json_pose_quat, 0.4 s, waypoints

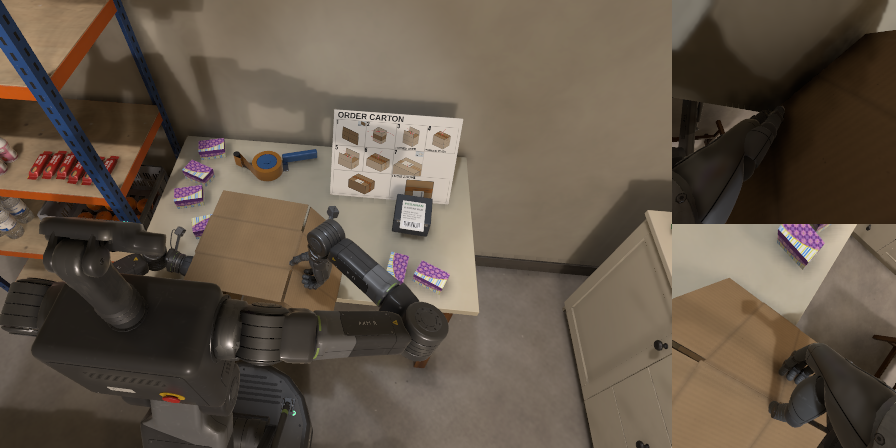R 317 -225 958, 9 76 -65, -8 -64 -76, 41, tips 15 19 125, 21 74 126, 3 75 125, -12 75 122, -27 77 110. L 318 -7 911, -11 -89 43, 5 43 90, 30, tips 55 -104 74, 27 -143 98, 4 -154 101, -17 -145 97, -40 -123 85. Base. Camera -278 -391 2047, 57 6 -82, 11 -99 0
{"right": {"position": [0.317, -0.225, 0.958], "rotation": [0.420, -0.906, 0.055, -0.024], "gripper": 0.041, "thumb": [0.015, 0.019, 0.125], "index": [0.021, 0.074, 0.126], "middle": [0.003, 0.075, 0.125], "ring": [-0.012, 0.075, 0.122], "little": [-0.027, 0.077, 0.110]}, "left": {"position": [0.318, -0.007, 0.911], "rotation": [0.846, 0.531, -0.033, -0.049], "gripper": 0.030, "thumb": [0.055, -0.104, 0.074], "index": [0.027, -0.143, 0.098], "middle": [0.004, -0.154, 0.101], "ring": [-0.017, -0.145, 0.097], "little": [-0.040, -0.123, 0.085]}, "base": [0.000, 0.000, 0.000]}

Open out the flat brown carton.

{"right": {"position": [0.317, -0.224, 0.958], "gripper": 0.040, "middle": [0.004, 0.075, 0.125]}, "left": {"position": [0.318, -0.007, 0.912], "rotation": [0.846, 0.529, -0.033, -0.049], "thumb": [0.056, -0.104, 0.074], "index": [0.028, -0.143, 0.098], "ring": [-0.018, -0.145, 0.098], "little": [-0.040, -0.122, 0.085]}}
